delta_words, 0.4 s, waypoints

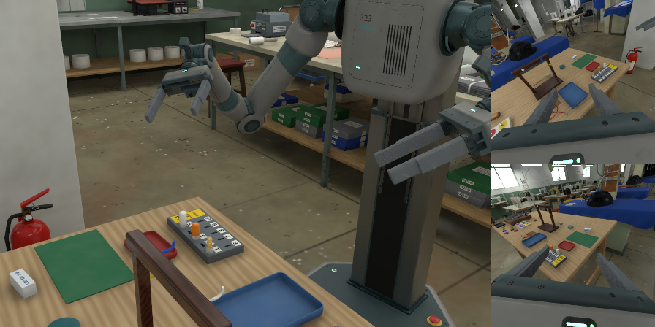R -179 366 1183, -19 38 -90, -92 26 31, 120. L 242 310 735, -88 48 -4, 1 10 99, 79. Camera 573, 1 39 92, 100 -2 0

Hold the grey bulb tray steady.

R right 9 down 58 near 73 tipaway 4 ccw 22 tipleft 8 close 4 L left 129 down 45 away 26 cw 19 tipright 5 close 27
